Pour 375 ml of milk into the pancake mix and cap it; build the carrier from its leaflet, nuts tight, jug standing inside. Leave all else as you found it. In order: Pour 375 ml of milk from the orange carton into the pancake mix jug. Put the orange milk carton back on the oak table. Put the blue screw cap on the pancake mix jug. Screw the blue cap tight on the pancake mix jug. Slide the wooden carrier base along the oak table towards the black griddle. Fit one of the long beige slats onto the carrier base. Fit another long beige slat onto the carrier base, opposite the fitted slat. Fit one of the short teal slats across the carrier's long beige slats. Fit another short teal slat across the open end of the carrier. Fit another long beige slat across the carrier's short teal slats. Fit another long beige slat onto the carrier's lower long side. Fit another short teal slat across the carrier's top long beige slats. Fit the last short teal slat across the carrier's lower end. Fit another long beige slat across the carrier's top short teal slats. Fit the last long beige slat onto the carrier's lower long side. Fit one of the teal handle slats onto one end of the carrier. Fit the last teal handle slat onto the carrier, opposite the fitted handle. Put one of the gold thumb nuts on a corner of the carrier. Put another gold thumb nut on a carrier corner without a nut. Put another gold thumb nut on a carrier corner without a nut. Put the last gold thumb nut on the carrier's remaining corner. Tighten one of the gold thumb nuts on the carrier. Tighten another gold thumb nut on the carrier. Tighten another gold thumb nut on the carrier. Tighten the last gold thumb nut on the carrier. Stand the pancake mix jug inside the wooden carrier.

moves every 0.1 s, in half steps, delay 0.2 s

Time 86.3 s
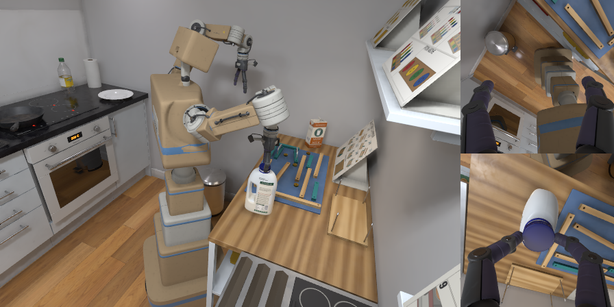C530 R549650487500600500516500599041t500473645i500530646e536567437 L519603613500600500535500406126t500575646i500426647e461538619

R497506500502616501500e504506501
R497504500502576501500
R498504499500532500500
hold
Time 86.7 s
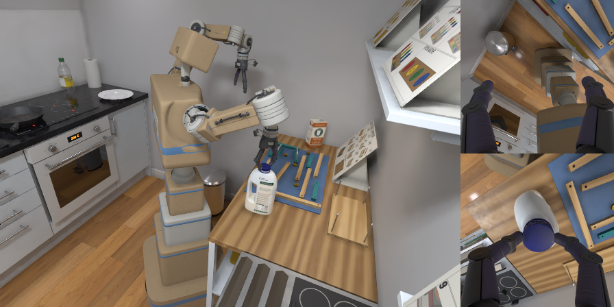C530 R549650488500600500583500556041t500473645i500530646e536568437 L519603613500600500535500406126t500575646i500426647e461538619

hold
R497502500t500526490i500460483
R497498500t500509498i500485497
R497498500499496502500t500499500i500501500
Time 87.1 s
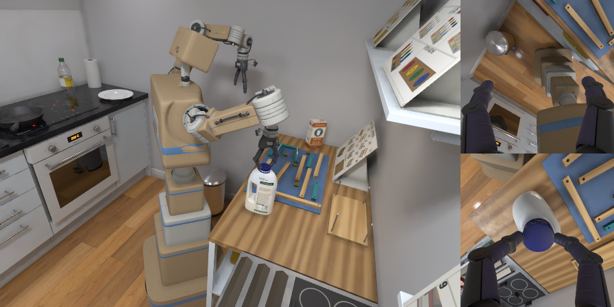C530 R549650488500600500586500550041t500473645i500530646e536568437 L519603613500600500535500406126t500575646i500426647e461538619

R497500500499486502500t500497500i500503500
R497500500500452500500t500496500i500505500
R497500500500418500500t500492500i500507500
R497498500500396500500t500492501e500496503
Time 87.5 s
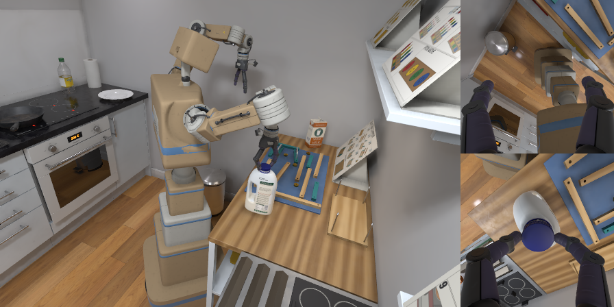C530 R549650488500600500583501556047t500469645i500533646e537567437 L519603613500600500535500406126t500575646i500426647e461538619

R497498500500390500500t500495501i500503501
R497498500500386500500
R497498500500386500500e500498503
R497498500500386500500
